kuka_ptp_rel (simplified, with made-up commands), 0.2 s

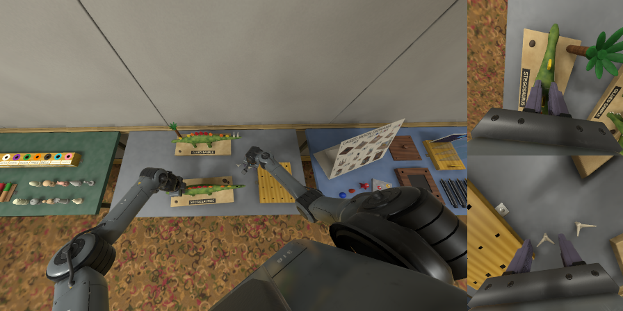R joints 1 8 0 69 -21 -68 75, 397 -287 30, 0 0 -100, 83 56 0, 52. L joints 59 18 -100 63 -59 -17 13, 479 129 126, 1 0 -100, 87 -49 0, 18. Torso joints 708. Base. Camera 207 -31 997, 30 -20 -93, -56 -83 0

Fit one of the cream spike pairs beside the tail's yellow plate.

R: PTP_REL {A1 -0.09, A2 -0.02, A3 0.08, A4 0.21, A5 -0.05, A6 -0.06, A7 0.01}
R: GRIP(12.3)
L: GRIP(17.3)
